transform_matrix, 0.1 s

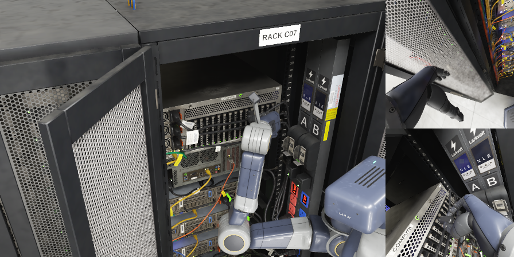R 394 -383 1696, 67 -67 -33, -71 -70 -1, 6, tips 15 31 124, 16 61 125, 7 44 65, -10 41 57, -22 41 52. L 328 210 1427, 0 0 -100, -100 0 0, 96, tips 15 12 123, 21 -106 124, 4 -106 125, -13 -107 122, -28 -104 102. Camera 150 646 2252, 35 -79 -50, -92 -39 -3
right matrix: 0.226 -0.710 0.667 0.394 -0.236 -0.704 -0.670 -0.383 0.945 -0.006 -0.327 1.696; gripper: 0.006; thumb: 0.015 0.031 0.124; index: 0.016 0.061 0.125; middle: 0.007 0.044 0.065; ring: -0.010 0.041 0.057; little: -0.022 0.041 0.052
left matrix: 0.000 -1.000 -0.003 0.328 -1.000 0.000 0.000 0.210 0.000 0.003 -1.000 1.427; gripper: 0.096; thumb: 0.015 0.012 0.123; index: 0.021 -0.106 0.124; middle: 0.004 -0.106 0.125; ring: -0.013 -0.107 0.122; little: -0.028 -0.104 0.102

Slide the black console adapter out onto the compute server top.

right matrix: 0.226 -0.709 0.668 0.392 -0.235 -0.705 -0.669 -0.382 0.945 -0.006 -0.326 1.697; gripper: 0.000; thumb: 0.021 0.072 0.102; index: 0.025 0.019 0.100; middle: 0.007 0.045 0.063; ring: -0.010 0.042 0.056; little: -0.022 0.042 0.051
left matrix: 0.000 -1.000 -0.001 0.328 -1.000 0.000 0.000 0.211 0.000 0.001 -1.000 1.427
